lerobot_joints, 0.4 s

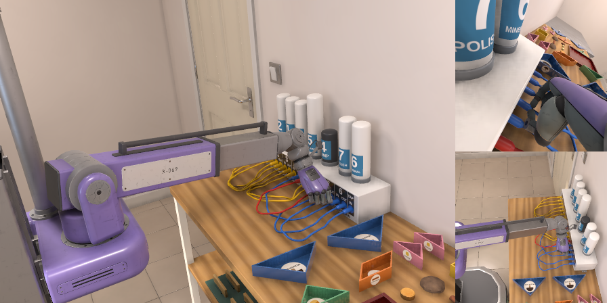R joints -11 80 206 -31 -81 114, 755 46 29, 18 12 -98, -6 -99 -13, 0, tips 16 38 105, 20 54 103, 6 33 79, -8 30 72, -17 31 63. Torso joints 707. Base. Camera -22 -987 767, 38 84 -38, 89 -45 -11
{"j1.pos": -11.4, "j2.pos": 79.9, "j3.pos": 206.2, "j4.pos": -31.3, "j5.pos": -81.1, "j6.pos": 113.7, "grip.pos": 0, "thumb_x.pos": 16.0, "thumb_y.pos": 38.1, "thumb_z.pos": 104.7, "index_x.pos": 19.5, "index_y.pos": 54.2, "index_z.pos": 102.9, "middle_x.pos": 6.5, "middle_y.pos": 33.3, "middle_z.pos": 79.4, "ring_x.pos": -8.2, "ring_y.pos": 29.6, "ring_z.pos": 72.0, "little_x.pos": -16.6, "little_y.pos": 30.6, "little_z.pos": 62.7, "t1.pos": 706.8, "forward.pos": 0.0, "left.pos": 0.0, "turn_left.pos": 0.0}

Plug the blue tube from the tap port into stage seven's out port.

{"j1.pos": -11.4, "j2.pos": 80.2, "j3.pos": 229.1, "j4.pos": -30.8, "j5.pos": -83.1, "j6.pos": 117.7, "grip.pos": 1, "thumb_x.pos": 22.0, "thumb_y.pos": 64.0, "thumb_z.pos": 81.5, "index_x.pos": 25.5, "index_y.pos": 31.1, "index_z.pos": 79.8, "middle_x.pos": 6.5, "middle_y.pos": 31.7, "middle_z.pos": 73.0, "ring_x.pos": -8.1, "ring_y.pos": 28.0, "ring_z.pos": 65.8, "little_x.pos": -16.1, "little_y.pos": 30.4, "little_z.pos": 58.0, "t1.pos": 706.8, "forward.pos": -0.1, "left.pos": 0.0, "turn_left.pos": 0.0}
